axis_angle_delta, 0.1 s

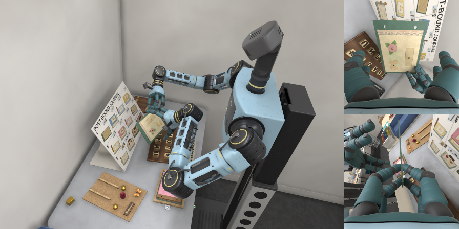R 458 -153 254, -14 87 -48, 70 -26 -67, 0, tips 19 -6 131, 19 7 131, -19 8 130, -19 -4 130. L 419 -55 264, 70 -25 -67, 63 -23 74, 112, tips 18 79 123, 19 -79 123, -19 -79 123, -19 79 123. Base. Camera 254 830 1083, 9 -76 -64, -98 -19 9

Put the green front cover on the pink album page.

right position: 0.0 0.0 0.0; rotation: 0.08 0.18 -0.98 0.1; thumb: 0.0 2.0 -1.2; index: 0.0 -3.0 -2.0; middle: 0.0 -2.8 -1.8; ring: 0.0 2.4 -1.6
left position: 0.2 0.0 -0.3; rotation: 0.87 -0.50 -0.05 0.3; index: 0.0 0.0 0.0; middle: 0.0 0.0 0.0; ring: 0.0 0.0 0.0
base: 0.0 0.0 0.0
